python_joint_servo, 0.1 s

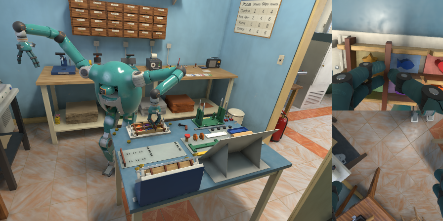R joints 29 144 -8 78 -38 100 85, 373 -481 407, 0 0 -100, 0 100 0, 126, tips 0 -75 146, 12 74 147, -12 74 147. L joints 100 126 -96 137 -86 70 -22, 280 433 79, -2 3 -100, 59 -80 -4, 2, tips 0 8 145, 12 -11 147, -12 -11 146. Torso joints 420. Base. Camera 1453 743 805, -88 -17 -45, -24 97 9
right.servo_j([0.501, 2.514, -0.136, 1.369, -0.666, 1.751, 1.483])
right.gripper.move(0.126)
right.move_thumb(0.000, -0.075, 0.146)
right.move_index(0.012, 0.074, 0.147)
right.move_middle(-0.012, 0.074, 0.147)
left.servo_j([1.751, 2.197, -1.678, 2.384, -1.504, 1.222, -0.392])
left.gripper.move(0.002)
left.move_thumb(0.000, 0.008, 0.145)
left.move_index(0.012, -0.011, 0.147)
left.move_middle(-0.012, -0.011, 0.146)
torso.move(0.420)
base.move(0.000, 0.000, 0.000)

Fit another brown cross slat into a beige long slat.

left.servo_j([1.731, 2.181, -1.697, 2.382, -1.531, 1.189, -0.380])
left.gripper.move(0.000)
left.move_thumb(0.000, -0.011, 0.134)
left.move_index(0.012, 0.007, 0.139)
left.move_middle(-0.012, 0.005, 0.138)
